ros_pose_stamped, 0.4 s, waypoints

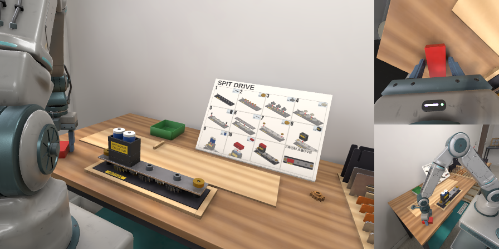R 372 340 869, 1 0 -100, 64 -77 0, 60. Base. Camera -69 -311 1220, 87 38 -32, 43 -90 9
pose: {position: {x: 0.3718, y: 0.3400, z: 0.8693}, orientation: {x: -0.941, y: -0.339, z: -0.003, w: 0.000}}
gripper: {position: 0.0596}
base: {forward: 0.0000, left: 0.0000, turn_left: 0.000}

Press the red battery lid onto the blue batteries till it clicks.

pose: {position: {x: 0.3718, y: 0.3400, z: 0.8691}, orientation: {x: -0.939, y: -0.345, z: -0.003, w: -0.002}}
gripper: {position: 0.0336}
